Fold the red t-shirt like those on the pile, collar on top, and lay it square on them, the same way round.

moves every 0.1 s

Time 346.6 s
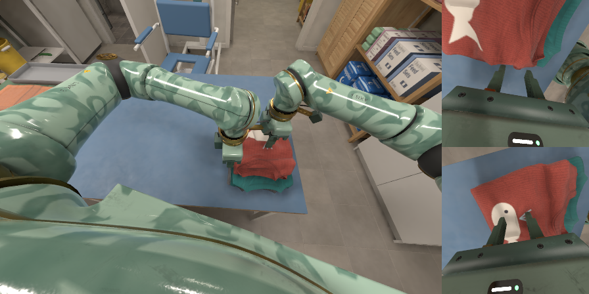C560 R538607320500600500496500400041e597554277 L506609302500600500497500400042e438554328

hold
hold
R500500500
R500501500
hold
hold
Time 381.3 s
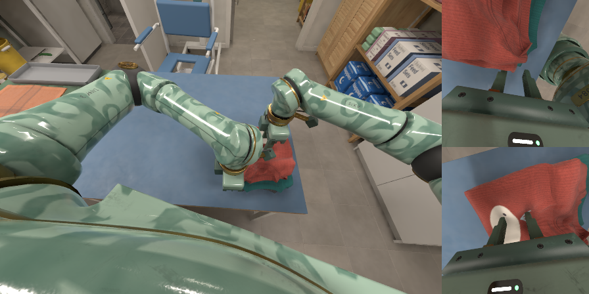C560 R538611320500600500496500400040e596557277 L506614286500600500497500400033e446558327

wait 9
R500497500 L498497500
R500493500 L497494500
R500490499 L497492499
R500489499 L498491499
R500488499 L498490500
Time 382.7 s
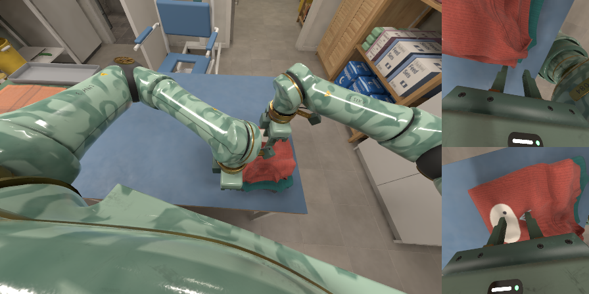C560 R538608320500600500496500400040e597555277 L505611286500600500497500400033e446555328

R501488499500499500500 L499490500
R501488499 L499489500
R501489498500500500496 L501488501500500499503
R503490494 L503488507
R506491490500500500496 L506487515e496493501
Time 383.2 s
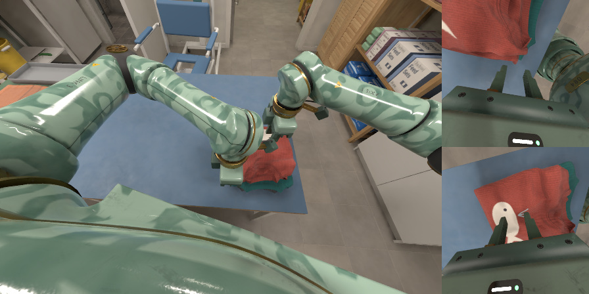C560 R539602318500600500497500400036e599551277 L505605288501600500497500400036e445550329

R508491486 L509487523e496494501
R510492483500500500497 L511488529e496494501
R511495481 L512490531e497495501
R510496481500500500497 L512493530e499497500
R509498481 L510497528
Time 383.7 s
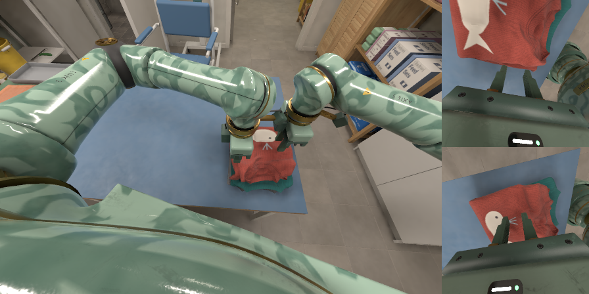C560 R544599310500600500497500400027e606550271 L511599303501600500497500400036e443548330

R508499482499500500497 L509499526500500500503
R507501483 L508501524
R507501484 L508501522
R506502484 L508501520
R505502485500500500496 L507502518
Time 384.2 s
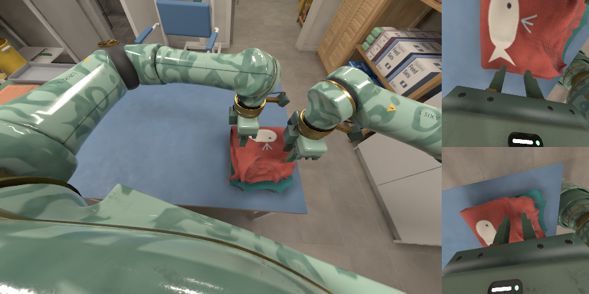C560 R548599301500600500497500400024e612551266 L516600316500600499497499400039e444549329

R505502486 L506503516e504507499
R504502489 L505503514e504507499
R502501493 L502502508
hold
hold
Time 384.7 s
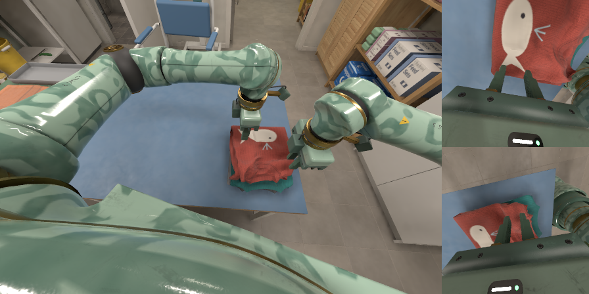C560 R550600296500600500497500400020e614552262 L518601322501600500497500400039e445551329

hold
R500500502500500500504 L500500494500500501497
R499500503500500500511 L500500489500500501496
R499500504 L501499485
R499501505500500499507 L500499483500500500496
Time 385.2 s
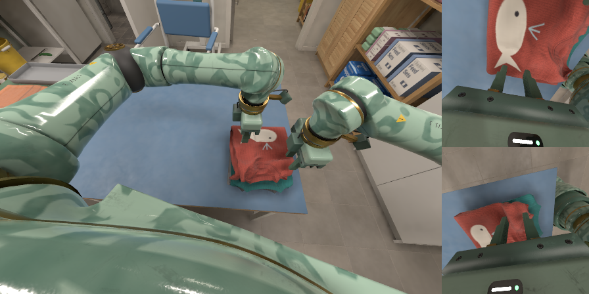C560 R550600297500600500497500400031e614552263 L518601318500600500497500400035e446550329

R499501505 L500500481
R499501504500500500508 L500501479500501500497
R499502503 L500500478
R499502502501500500504 L500500476500500500496
R499502502 L500501474e509501499
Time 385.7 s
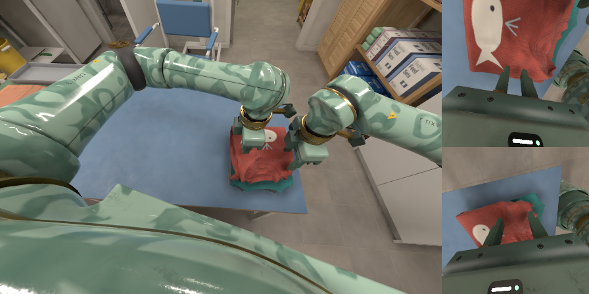C560 R550601299500600500497500400050e613552264 L518601307500600500496500400024e449549329

R499503501500500500505 L500502472500500500497e511503498
R499504501 L500504472
R499504501500500500503 L500504474
R499505500 L500504481
R500506500 L500505487
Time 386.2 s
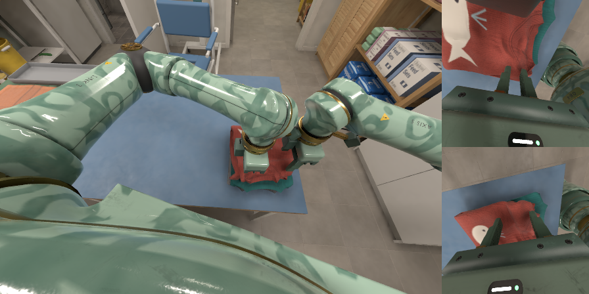C560 R549603300500600500497500400058e612553265 L518603293500600501496501400021e455549328

R500506500 L500507493
R500506500 L500508496500500500497
R500507499 L500508498
R500507499 L500509498
R500507500 L499508499
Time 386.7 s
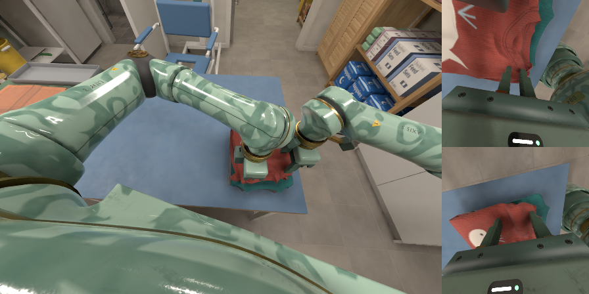C560 R549607300500600500497500400058e612556264 L518608291500600500496500400018e456553327

R500506500 L499507499
hold
hold
L500500500
L500500500
hold
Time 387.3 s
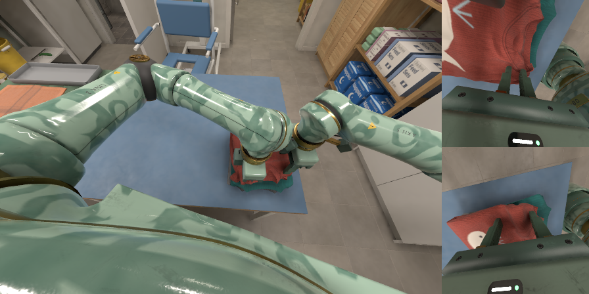C560 R549609300500600500497500400058e612556264 L518610291500600500496500400018e455554327

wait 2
R499501499 L500501499
hold
L500501500
R500500500 L500501500
R500501500 L500502500
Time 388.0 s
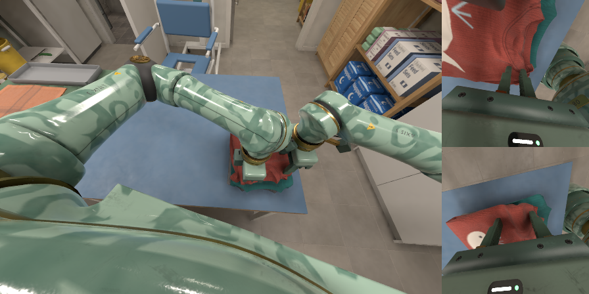C560 R549609300500600500497500400058e612557264 L518611291500600500496500400018e455555327

hold
L499501499
R500501499 L499502499
hold
L500501500
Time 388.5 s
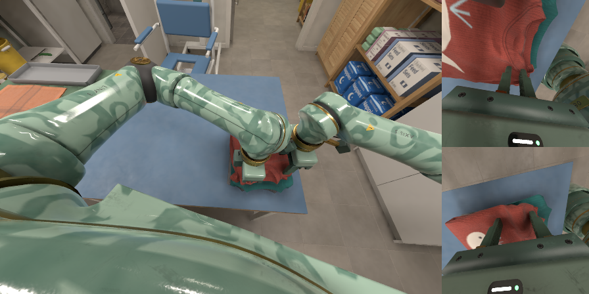C560 R549610300500600500497500400058e612557264 L518611291500600500496500400018e455555327

R500500500
L500501499
R500501500
L500501500
L500501500
R499501499 L499501499
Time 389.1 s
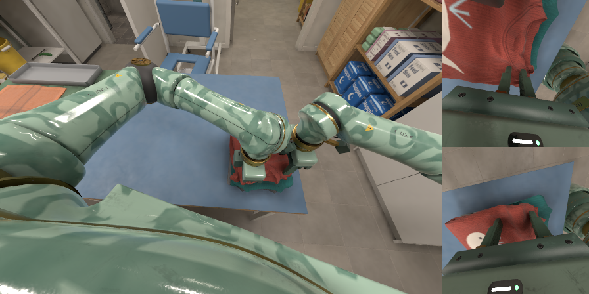C560 R549610300500600500497500400058e612557264 L518612291500600500496500400018e455556326

L499502499
hold
hold
L500500500
hold
R500500500
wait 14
R500501499 L500501499
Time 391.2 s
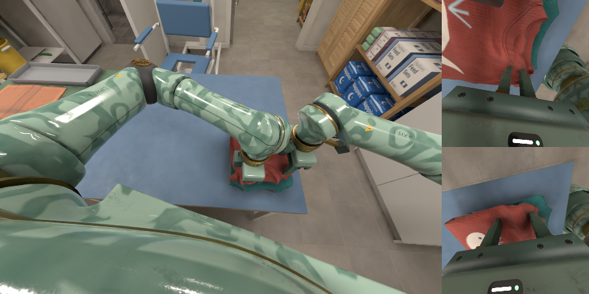C560 R549610300500600500497500400058e612557264 L518612291500600500496500400018e455556326

hold
L500501500
R500501500 L500501500
hold
hold
R500500499500500500504 L499502500
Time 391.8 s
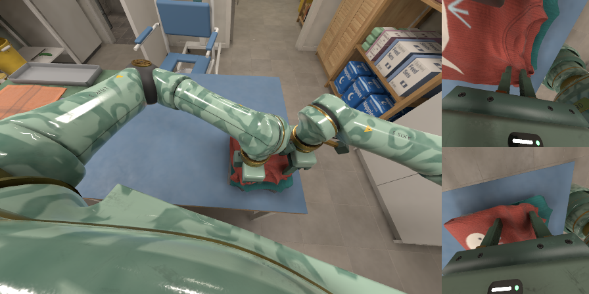C560 R549611300500600500497500400058e612558263 L518613291500600500496500400018e455556326

R500501498 L498502500
R501501498500500500504 L497501499
R502500498 L496501499
R502500497500500500504 L495501500
R502501497 L495501500
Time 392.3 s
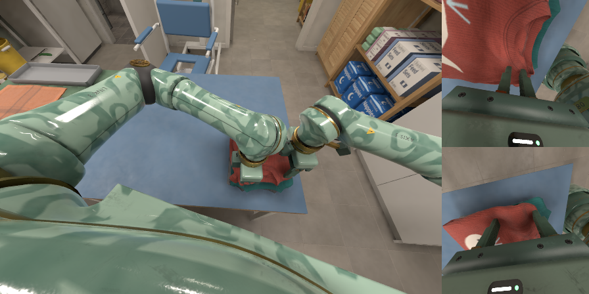C560 R550611299500600501497501400070e612558262 L517613291500600500496500400018e454557327

R502501497499500500504 L495501500
L496502500
R502500498500500500504 L496501499
R502501497 L495501499
R502501497500500500504 L495501500
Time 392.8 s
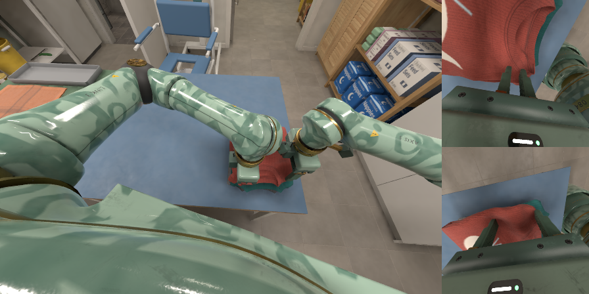C560 R551611298500600500497500400078e614558261 L515613291500600500496500400018e452557327

R502501497 L495501500
L496501500
R501500498
hold
hold
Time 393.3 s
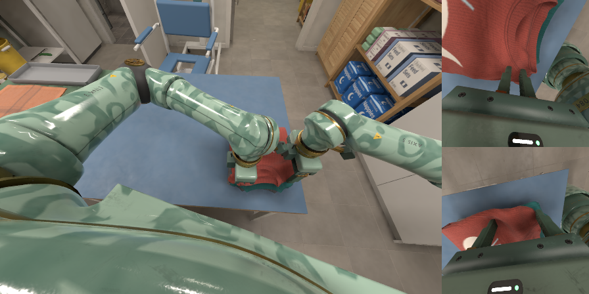C560 R552612297500600500497500400082e614558260 L514613291500600500496500400018e451557327

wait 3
R500497500 L498498499
R500493500 L498494499
R500490500 L499491500
R500489500500501499500 L500489500
R499488500 L500488500
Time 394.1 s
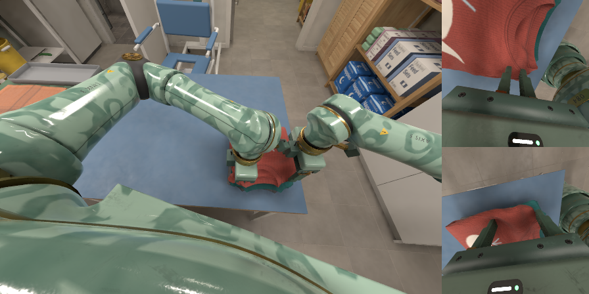C560 R552608297500600500497500400082e614556261 L513610291500600500496500400018e451553328

R499487500499500500500 L500488501500499500500
R499486501 L499486501
R500486502500500500491 L499485503500500500505
R500485508 L500484510
R500485515500500500488 L500484518499500500504
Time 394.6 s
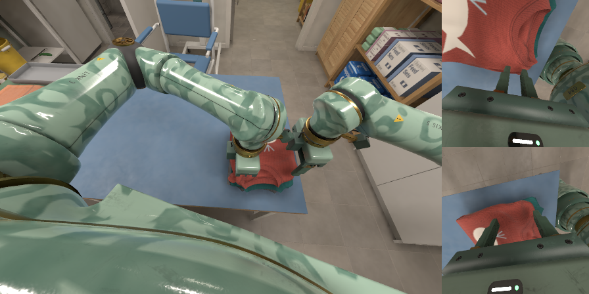C560 R552601298501600500496500400072e614551263 L513603292500600500497500400023e451547329

R500486522 L500484527e488493502
R500487526500500500493 L500485532500500500504e487494502
R500489526 L500488533e488495501
R501492525500500500494 L500491532501500500503e489496501
R501495524 L500495530e492499500
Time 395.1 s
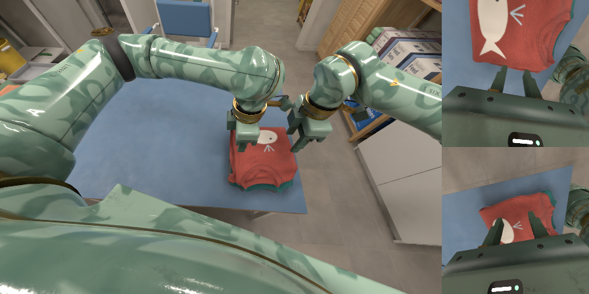C560 R552594312500600499497499400053e609546269 L513595309500600500497500400034e444543330

R500497522501501500494 L500497528e494501500
R500497520 L500498525e496502500
R500498519500500500496 L500498523500500500504e497502500
R500498518 L499498522e498501500
R500499516501500500497 L500498520e499501500
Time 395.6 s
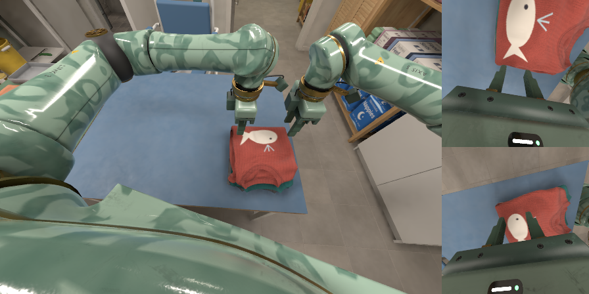C560 R552593323500600499496499400043e604544274 L513594324500600499497499400038e442544330

R500499514 L500499517
R500499511 L500499513
R500499506 L500500508
L500500502501500500503
hold
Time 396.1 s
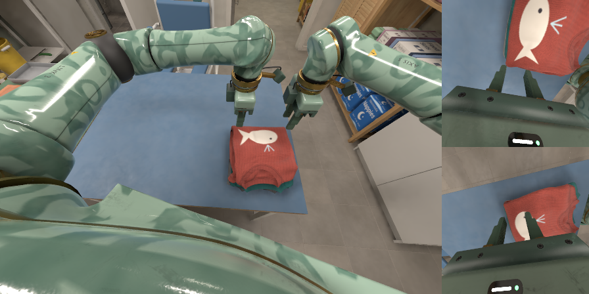C560 R552593328500600499496499400040e602544276 L513594330500600500497500400039e441544330

hold
hold
hold
R499502498500500500504 L500501497500500500504
R499505496500500500509 L501504495500500500508
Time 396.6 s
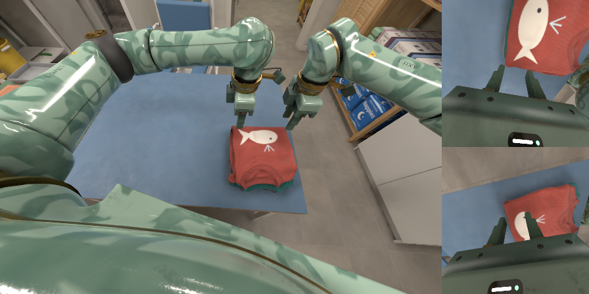C560 R552593328500600500496500400049e602544276 L514594329500600500497500400049e441545330

R499506494 L502506493
R499507494500499500506 L502506492500499500507
R498508494 L501507492
R498509493500500500507 L501508493500500500507
R499509494 L501509493
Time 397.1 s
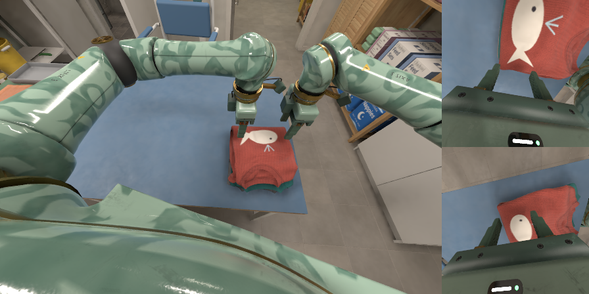C560 R551598325500600500497500400062e603547275 L514599325500600500497500400063e443547330

R499510494500500500504 L501510494500500500503
R499511495 L501511496
R499511496 L501511497
R499511497 L501511497
R499510497 L500510497
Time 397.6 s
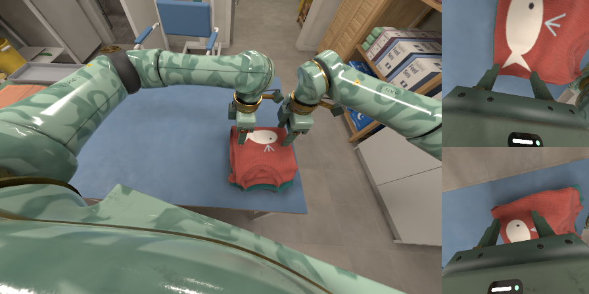C560 R551604323500600500497500400066e603551273 L515605323499600500497500400066e443551329

R499509498 L500510499
R500509498 L500510499
R500509498 L500509499
R500508499 L500508499
R499507499 L500507499
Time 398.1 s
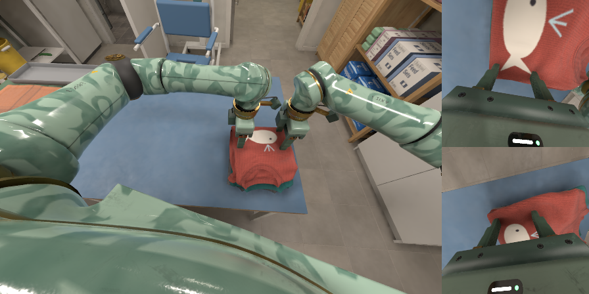C560 R551609322500600500497500400066e603554273 L515610323500600500497500400066e443555328

R499506499 L500506500
hold
hold
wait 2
R500500500 L500500499
R500501500 L500501499
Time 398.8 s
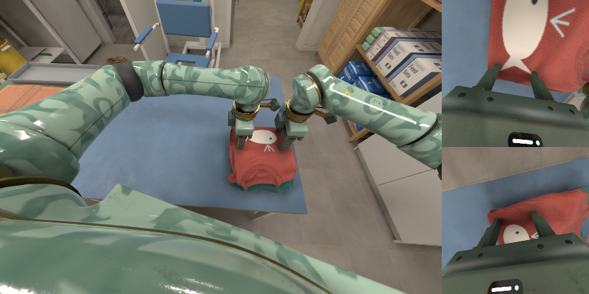C560 R550610322500600500497500400066e603555272 L515611323500600500497500400066e443556328

R500502499 L500502499
L500503500
L500503500
R500501500 L500503499
R500502500 L499502499
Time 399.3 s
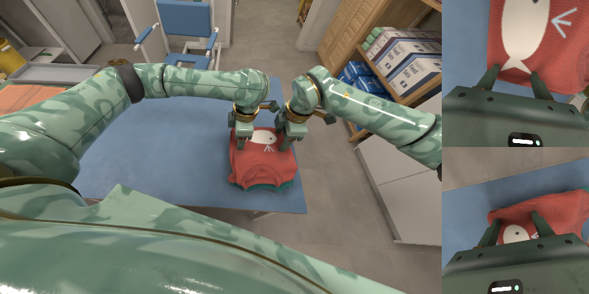C560 R551611322500600500497500400066e603555272 L515613323500600500497500400066e443557328

L499502499
L500502500
R500501500
R500502500 L500501500
hold
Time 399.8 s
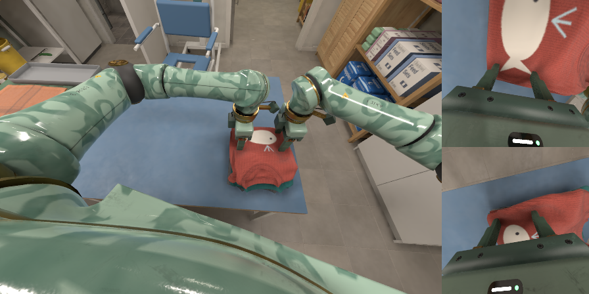C560 R551612322500600500497500400066e603555272 L515613323500600500497500400066e443557328

L500502499
hold
R500502499
L499502500
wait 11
R500498500 L500497500
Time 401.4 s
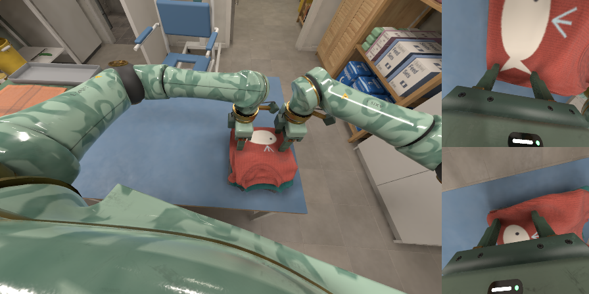C560 R551612322500600500497500400066e603556272 L515614323500600500497500400066e443558327

R500494500 L500493500
R500491500 L500490499
R500489499 L499487499
R500488499 L499486499
R500488499 L500487499
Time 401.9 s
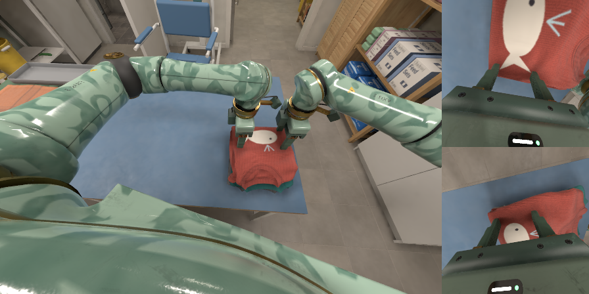C560 R551607322500600500497500400066e604553273 L515608323500600500497500400066e443553328

R500489499 L500488499499501500500
R500489498501499500494 L500489498499501500495
R500490495 L500490495
R500490490500500500487 L500491492500500500494
R501491483 L500493486
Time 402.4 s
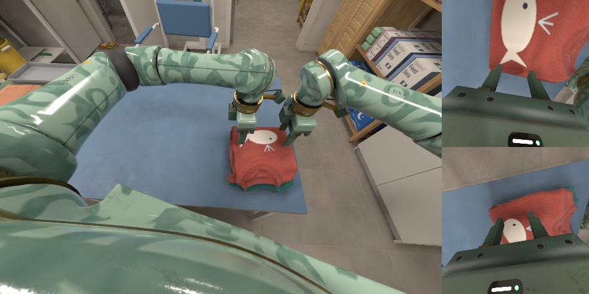C560 R551601320500600500497500400052e606550272 L515603321500600499497499400055e443549329

R501492478500500500491 L499494480500500500494
R501494475 L499495478
R500496473499500500492 L499497477500500500496
R500500472 L499500476
R501503472500500500493 L499502476500500500497e506504499
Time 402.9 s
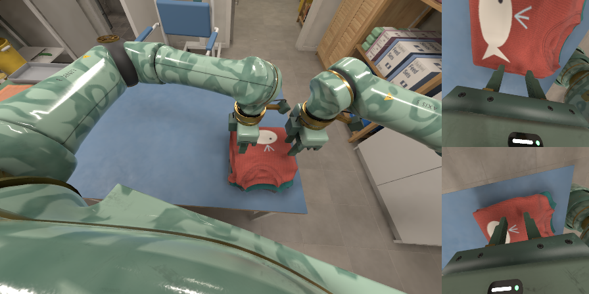C560 R551599306500600500497500400035e612550266 L515601309500600500497500400045e445546330

R501504474 L499504477e506506499
R500505477499500500496 L500506480
R500507484 L500507487
R500507491 L500506493
R499508495 L499507496
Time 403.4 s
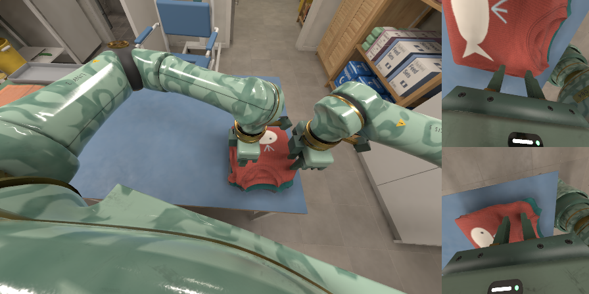C560 R552602296500600500497500400024e615552261 L514604301500600500497500400042e448549329

R499509496 L499508498500500500497
R500509497 L500509499500500500497
R500509498 L500509499
R500510499 L500509500
R500509499 L500508500
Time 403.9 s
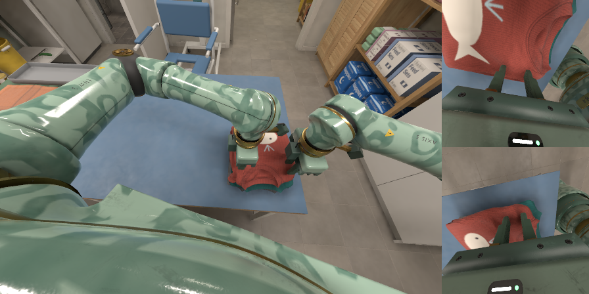C560 R551608295500600500497500400024e615556260 L514609300500600500497500400039e448553328

R500508499 L500508500
R500507499 L500507499
R500505499 L499504499
hold
L500500500
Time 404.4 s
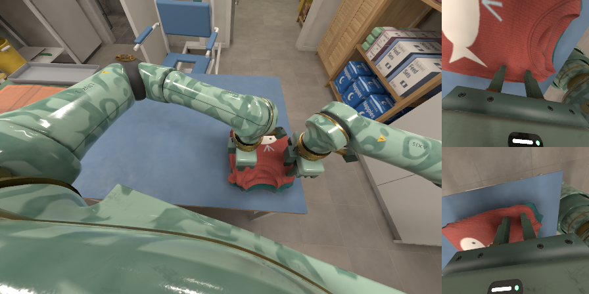C560 R552611295500600500497500400024e615557260 L514612300500600500497500400039e448555328

R499499500 L500500500
hold
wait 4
R500501500 L500501500
hold
R500501499 L500502499
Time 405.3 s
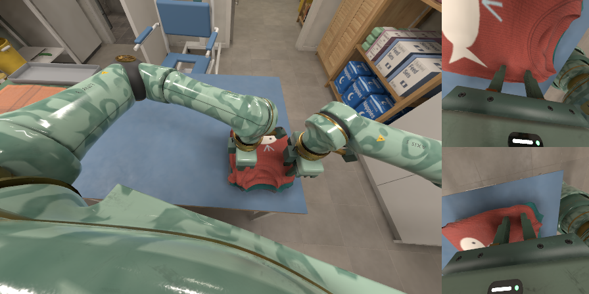C560 R551611295500600500497500400024e615557260 L514612300500600500497500400039e448555328

R500501499
hold
R500501500 L500501500
R500502500 L499502500
hold
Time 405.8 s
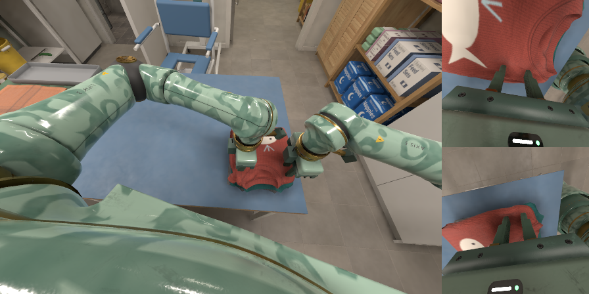C560 R552612295500600500497500400024e615558260 L514613300500600500497500400039e448555328

L500501499
hold
R500501500 L500502500
R500502500
hold
hold
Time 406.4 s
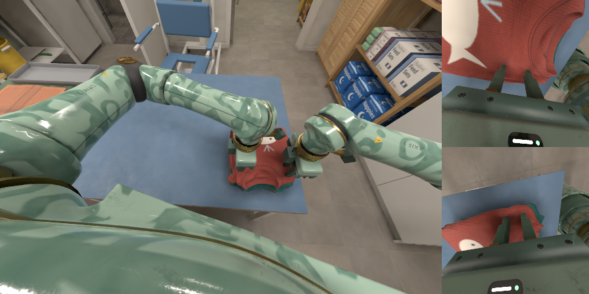C560 R552612295500600500497500400024e615558260 L514613300500600500497500400039e448556328

R499501498 L500502500
R499501497
R500502496
R500502496
R500501495
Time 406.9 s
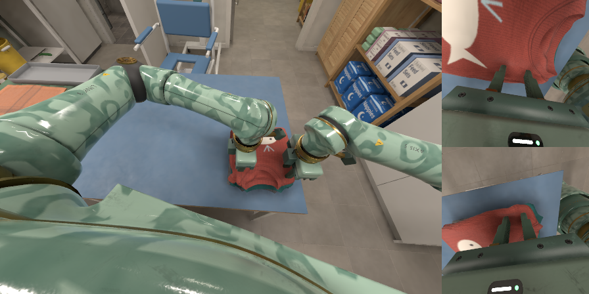C560 R551612294500600500497500400024e615558259 L514613300500600499497499400039e448556328

R500501495 L500502500
R500502496
hold
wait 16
R499501498
R499497498 L499498499
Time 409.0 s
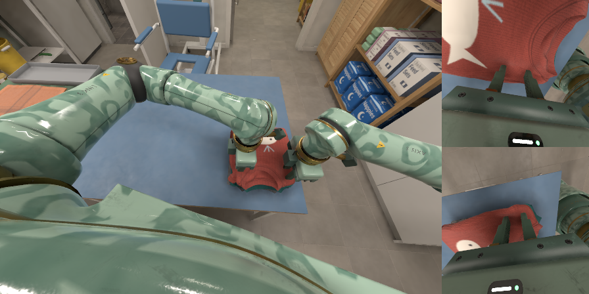C560 R551612293500600501497501400024e615558259 L514613300500600499497499400039e448556328

R500494498 L499494499
R500491499 L500491500
R500488500500500500503 L500489500500500499503
R500486500 L500487500500500499503
R500486500 L500486500
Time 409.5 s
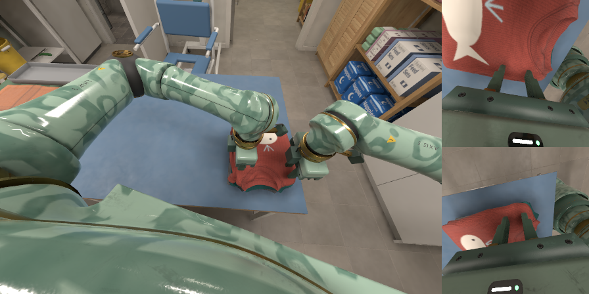C560 R551607293500600500497500400027e616556259 L514608300501600500497500400042e447552328

R500485501499501500500 L500484500
R500484501499501500515 L499483500501500500511
R502484501 L497483502
R504483502500500500514 L494483502500500500512
R507483504 L489483504
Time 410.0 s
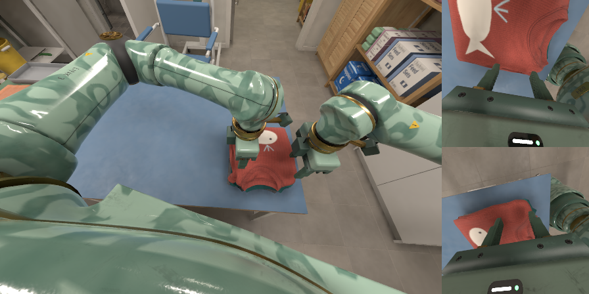C560 R552599293500600499496499400056e616551260 L513599301501600500497500400065e446544330

R510483505500500500514 L484483507500500501512
R514484506 L479483509e477490501
R517484508500500500513 L476483510500500500511
R519484509 L472485511
R520485509500500500511 L469485513500500500509
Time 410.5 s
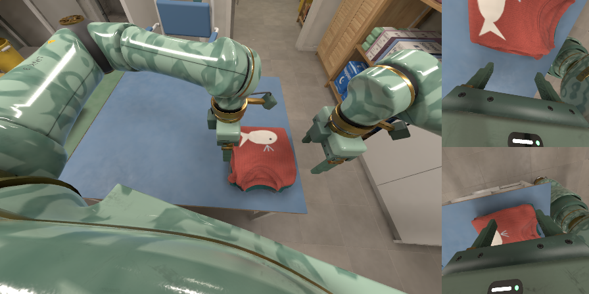C560 R560590297500600499497499400083e620544257 L501591306501600500497500400088e433539330

R522486510 L468485514
R522487510500500500510 L469487513500500501508
R520489509 L470488512
R519490508500500500506 L471489512500500501505
R517491508 L474491511
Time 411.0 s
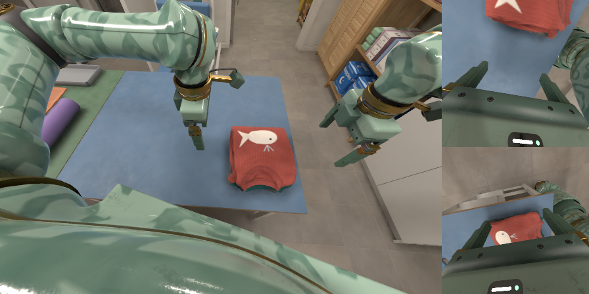C560 R572583303499600499497499400109e623539252 L485584313501600500497500400110e413534325

R515493507 L479492509
R509496504 L488495505
L496498501e496504499
Le500505501
hold
